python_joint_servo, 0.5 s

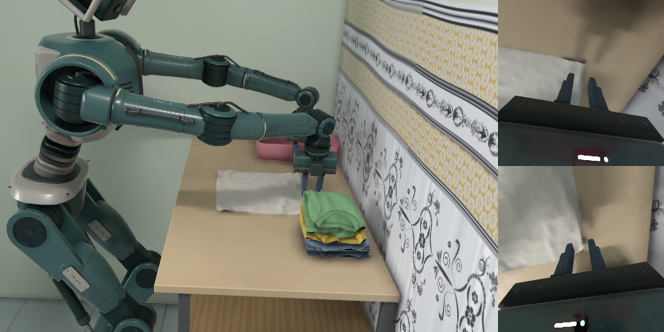R joints 81 3 -84 33 -92 81 -58, 626 -65 54, 0 14 -99, 100 -5 0, 27. L joints 85 12 -99 35 97 -81 -71, 634 171 51, -2 -3 -100, 100 -5 -1, 27. Torso joints 341. Base. Camera 341 -1385 646, 8 93 -37, 100 -6 6
right.servo_j([1.411, 0.057, -1.473, 0.584, -1.614, 1.414, -1.011])
right.gripper.move(0.027)
left.servo_j([1.486, 0.204, -1.727, 0.603, 1.697, -1.409, -1.232])
left.gripper.move(0.027)
torso.move(0.341)
base.move(0.000, 0.000, 0.000)

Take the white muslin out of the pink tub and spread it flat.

right.servo_j([1.363, -0.018, -1.481, 0.417, -1.612, 1.387, -1.101])
left.servo_j([1.418, 0.180, -1.713, 0.537, 1.685, -1.374, -1.274])
